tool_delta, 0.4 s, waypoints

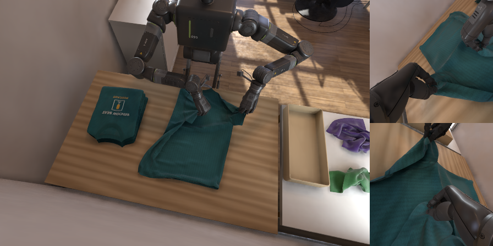R 95 1017 530, -9 99 9, 67 13 -74, 0, tips 16 41 125, 21 53 126, 2 48 126, -13 47 122, -27 49 109. L 305 941 494, 0 100 0, 46 0 89, 0, tips 16 -38 125, 22 -52 126, 8 -49 127, -12 -47 122, -28 -49 109. Base. Camera 1070, -1 92 40, 100 1 0

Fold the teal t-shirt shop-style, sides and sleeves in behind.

R508516521512500498500t504538478i498477489m503490494r500501500l500501500 L506498493500500501500t503461479i497524489m496512493r500500500l500500500 B500500500
